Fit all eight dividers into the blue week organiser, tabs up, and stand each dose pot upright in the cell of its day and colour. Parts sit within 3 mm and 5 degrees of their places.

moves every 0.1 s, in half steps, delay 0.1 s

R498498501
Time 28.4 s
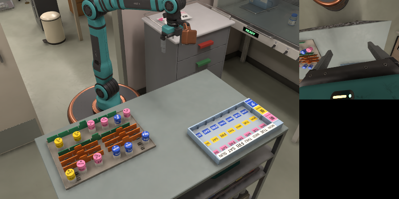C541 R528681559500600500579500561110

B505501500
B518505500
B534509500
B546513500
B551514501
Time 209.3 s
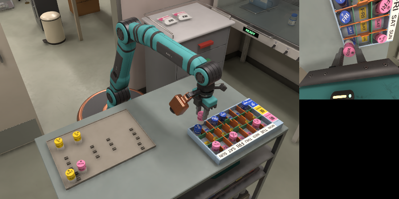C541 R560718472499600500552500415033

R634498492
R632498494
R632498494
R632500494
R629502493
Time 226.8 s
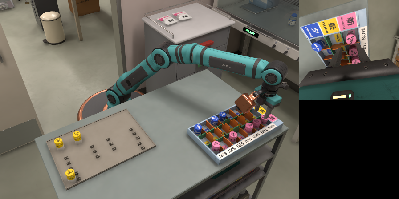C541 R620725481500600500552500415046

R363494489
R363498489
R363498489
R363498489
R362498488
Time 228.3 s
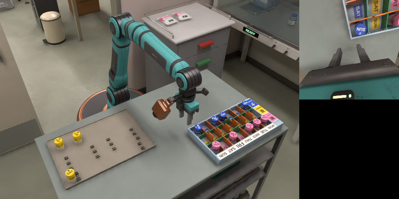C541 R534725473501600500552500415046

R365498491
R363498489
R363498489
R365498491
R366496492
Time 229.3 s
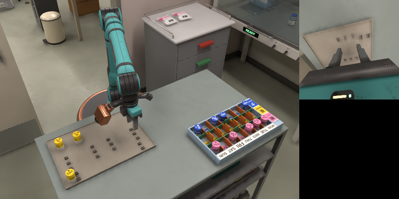C541 R471725467501600500552499415046

R365498491
R365498491
R366498492
R367498491
R366498489
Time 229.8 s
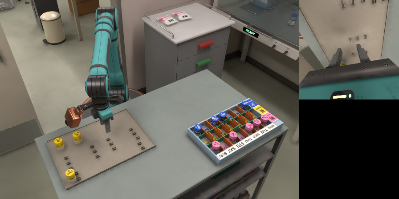C541 R442725464501600500552499415046

R366498489
R370500491
R394510494
R424522495
R460520497
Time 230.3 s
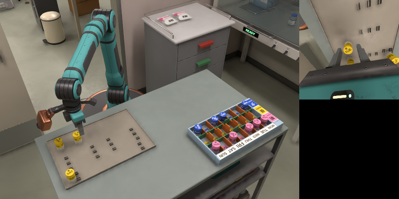C541 R416727462501600500552499415046

R484510500
hold
hold
hold
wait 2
R503496503
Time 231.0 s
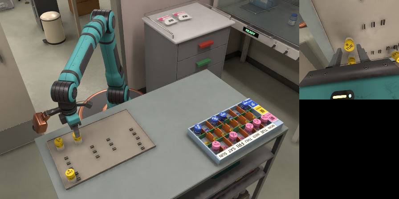C541 R414729462500600500552500415046

R504496505
hold
hold
hold
R501518502
R501536502
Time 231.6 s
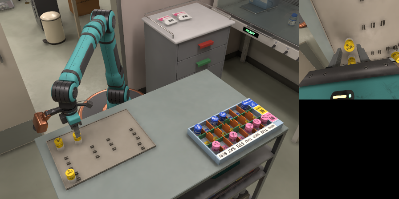C541 R414729462500600500552500415046

R501542502
R500528503
R501512504
hold
hold
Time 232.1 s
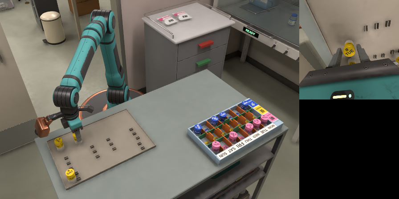C541 R415736462500600500552500415046

R501496502500500500482
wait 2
R500498503
hold
R500498503500500500494
hold
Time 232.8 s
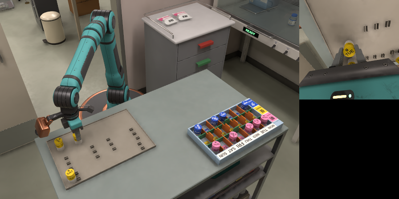C541 R415735462500600500552500415033

hold
R503468503
R511440504
R539414508
R569414512
R600430514
R616452518
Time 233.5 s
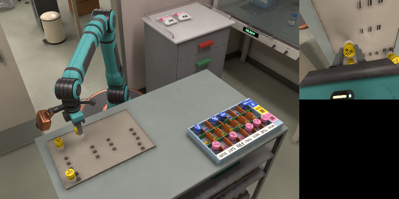C541 R422722463500600500552500415033

R626474517
R629488520
R631494519
R632498521
R631498519
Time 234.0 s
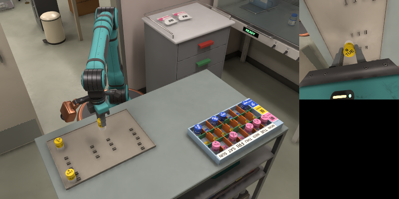C541 R447718466499600500552500415033

R631498519
R631498519
R632498518
R632498518
R631498519
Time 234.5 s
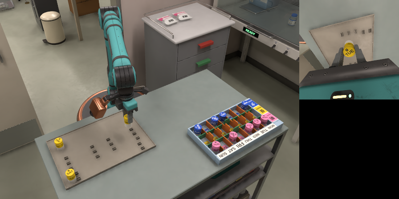C541 R476718470499600500552500415033

R631498519
R632498521
R632498521
R631498519
R631498519
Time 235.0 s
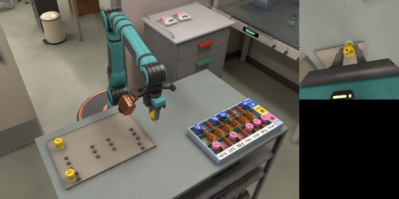C541 R505718474499600500552500415033

R631498519
R631498519
R629498518
R629498518
R632500518
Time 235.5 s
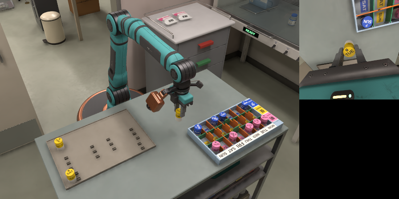C541 R533718478500600500552500414033

R632498518
R631498519
R628498519
R628498519
R629498518
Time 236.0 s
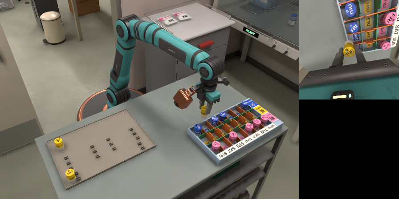C541 R565718482500600500552500414033

R629498518
R629498518
R628498519
R629500518
R624502517
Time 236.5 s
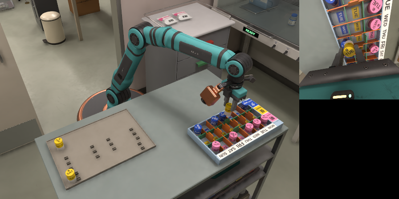C541 R591718486500600500552500415033

R605506514
R579510511
R543508507
hold
hold
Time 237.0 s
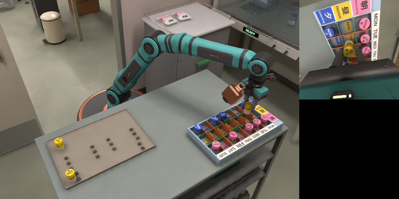C541 R613720489500600500552500415033

hold
hold
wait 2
R494496500
hold
hold
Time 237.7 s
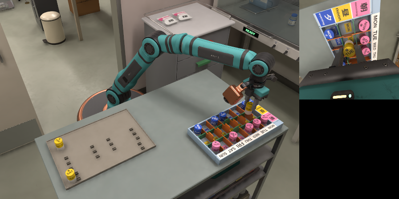C541 R614720489500600500552500415033

hold
hold
R497528500
R497556500
R497576500
R497570500
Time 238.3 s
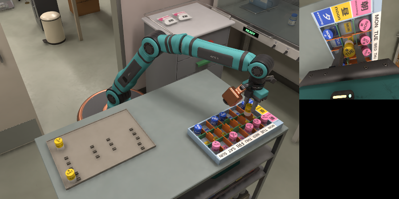C541 R613726488500600500552500415033

R497550500
R497532500
hold
hold
R498498501
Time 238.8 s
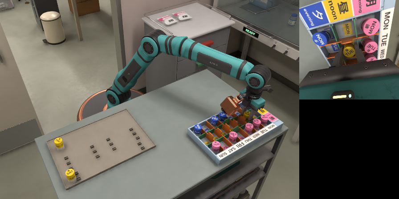C541 R613735488500600500552500415033

hold
hold
hold
R497498500500500500513
hold
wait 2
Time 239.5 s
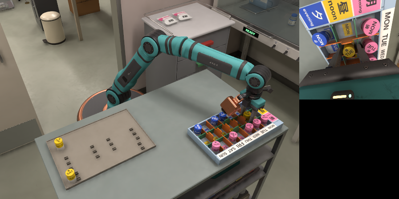C541 R613736488500600500552500415046

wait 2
R487470498
R474444491
R439436479
R406452465
R380474456
R371486453
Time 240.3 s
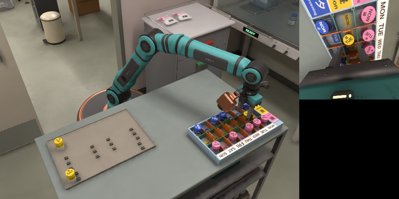C541 R602727484500600500552500415046

R371494453
R373498451
R371498453
R371498453
R371496453
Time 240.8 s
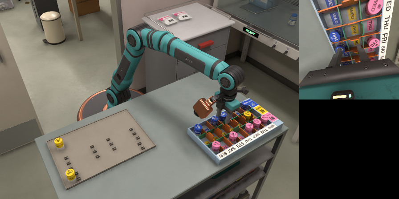C541 R577726474500600500552500415046

R373496451
R371498453
R371498453
R373498454
R374496453
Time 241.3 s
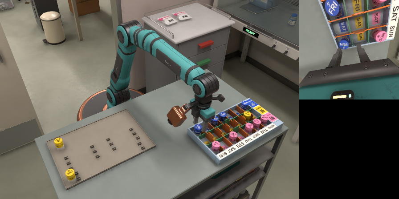C541 R547726462500600500552500415046

R374498453
R371496453
R373496454
R374496453
R374498453
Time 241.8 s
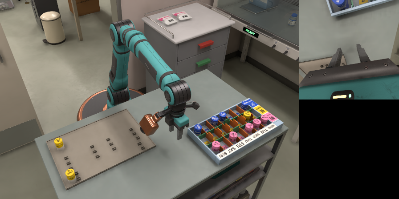C541 R519726451501600500552500415046

R374498453
R373498454
R373498454
R374498453
R376498454
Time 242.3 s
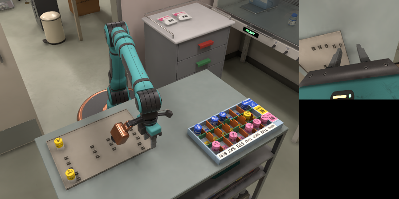C541 R494726441501600500552500415046

R376496454
R374496456
R373496454
R374498453
R376498454
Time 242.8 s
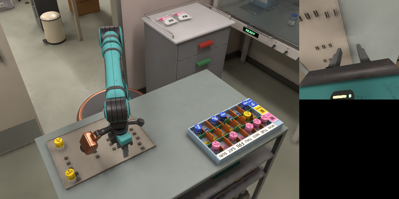C541 R466726430500600500552500415046

R376496454
R374498456
R373496454
R373498454
R380500456
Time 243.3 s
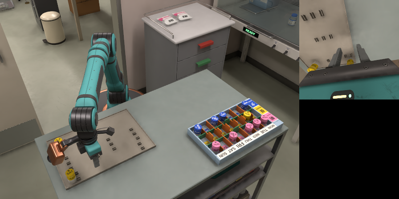C541 R438726420500600500552500415046

R399508463
R424514473
R457512487
hold
hold
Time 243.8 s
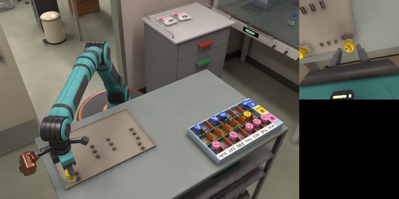C541 R417729411500600500552500415046

hold
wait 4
R503496503
hold
hold
hold
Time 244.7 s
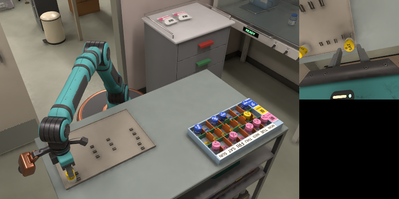C541 R417729411500600500552500415046

R503518503
R503536503
R503542503
R501528504
hold
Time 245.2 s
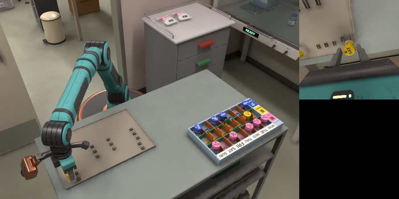C541 R418735411500600500552500415046

hold
hold
R500498503500500500482
hold
hold
R501496502
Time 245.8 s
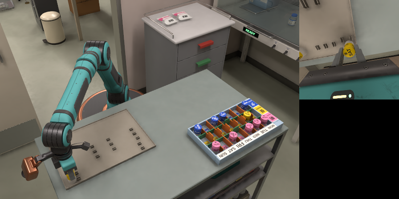C541 R418736412500600500552500415033

hold
R501496502500500500494
hold
hold
R504466505
R512436508
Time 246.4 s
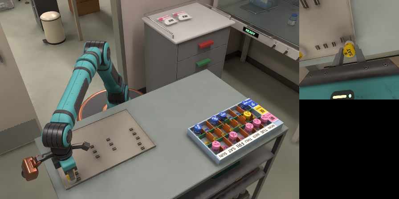C541 R418735411500600500552500415033

R540410516
R570412526
R602432536
R620454541
R629478544
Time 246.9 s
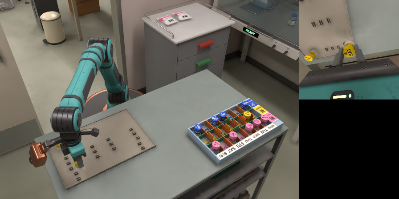C541 R431720416500600500552500415033

R630490546
R630496546
R630496546
R630496546
R630496546
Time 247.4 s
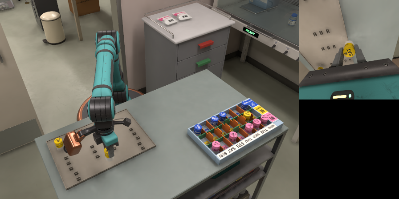C541 R459718425500600500552500414033

R630496546
R632496545
R632498545
R630496546
R630496546
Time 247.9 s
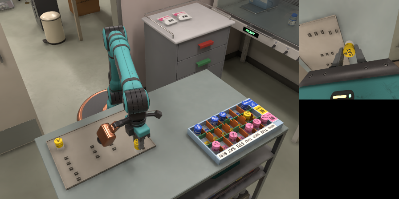C541 R488718435499600500552500414033

R630496546
R632496545
R630498546
R630496546
R630498546
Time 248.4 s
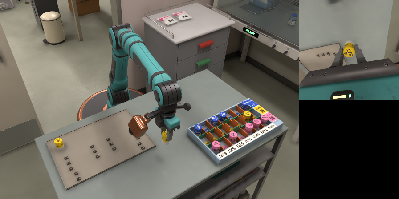C541 R519718446499600500552500414033

R632496545
R632498545
R630498546
R629498544
R629498544
